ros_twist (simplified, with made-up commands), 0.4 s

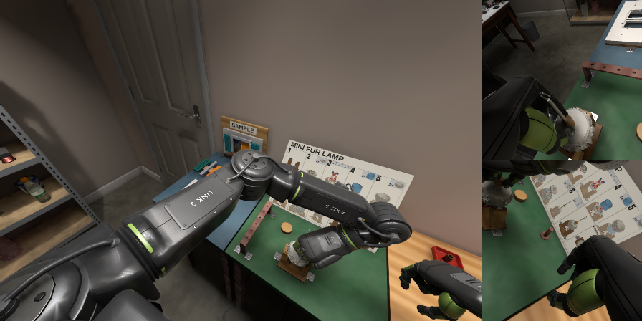R 373 -247 174, -1 0 -100, 85 53 -1, 15, tips 15 26 124, 15 68 125, 7 44 74, -10 40 66, -22 39 59. L 389 -12 137, 20 18 -96, 68 -73 0, 5, tips 15 -32 124, 16 -59 125, 6 -45 63, -10 -43 56, -22 -42 51. Base. Camera 99 36 633, 71 37 -61, 46 -89 0

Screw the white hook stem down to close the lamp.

right_twist: {linear: {x: 0.000, y: 0.000, z: 0.000}, angular: {x: 0.00, y: 0.00, z: 0.00}}
right_gripper: {position: 0.014}
right_thumb: {thumb_x: 0.000, thumb_y: 0.000, thumb_z: 0.000}
right_index: {index_x: 0.000, index_y: 0.000, index_z: 0.000}
right_middle: {middle_x: 0.000, middle_y: 0.000, middle_z: 0.000}
right_ring: {ring_x: 0.000, ring_y: 0.000, ring_z: 0.000}
right_little: {little_x: 0.000, little_y: 0.000, little_z: 0.000}
left_twist: {linear: {x: -0.002, y: 0.004, z: 0.000}, angular: {x: 0.01, y: 0.00, z: -1.55}}
left_gripper: {position: 0.000}
left_thumb: {thumb_x: 0.000, thumb_y: 0.000, thumb_z: 0.000}
left_index: {index_x: 0.000, index_y: 0.000, index_z: 0.000}
left_middle: {middle_x: 0.000, middle_y: 0.000, middle_z: 0.000}
left_ring: {ring_x: 0.000, ring_y: 0.000, ring_z: 0.000}
left_little: {little_x: 0.000, little_y: 0.000, little_z: 0.000}
cmd_vel: {linear: {x: 0.000, y: 0.000}, angular: {z: 0.000}}
